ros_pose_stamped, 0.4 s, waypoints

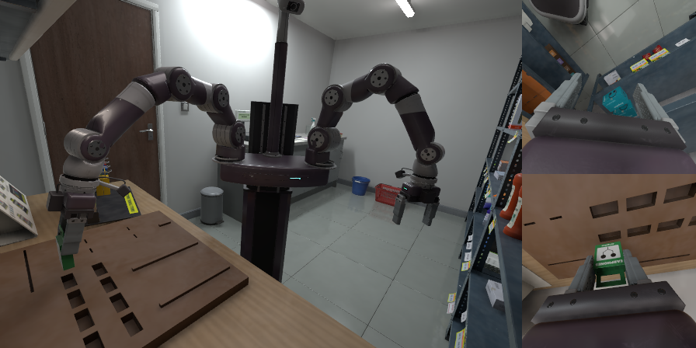R 507 -508 118, 19 -20 -96, 72 69 0, 51. L 322 432 115, 0 0 -100, 0 100 0, 94. Base. Camera 989 -123 438, -96 7 -28, 5 100 7
right_pose: {position: {x: 0.5074, y: -0.5084, z: 0.1177}, orientation: {x: 0.388, y: 0.911, z: -0.056, w: 0.126}}
right_gripper: {position: 0.0506}
left_pose: {position: {x: 0.3225, y: 0.4321, z: 0.1155}, orientation: {x: 0.000, y: -1.000, z: 0.000, w: 0.001}}
left_gripper: {position: 0.0940}
base: {forward: 0.0000, left: 0.0000, turn_left: 0.000}

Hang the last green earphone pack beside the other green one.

right_pose: {position: {x: 0.4217, y: -0.4975, z: 0.1734}, orientation: {x: 0.411, y: 0.895, z: -0.069, w: 0.157}}
right_gripper: {position: 0.0450}
left_pose: {position: {x: 0.3220, y: 0.4322, z: 0.1156}, orientation: {x: 0.000, y: -1.000, z: 0.001, w: 0.001}}
base: {forward: 0.0000, left: -0.0001, turn_left: 0.000}
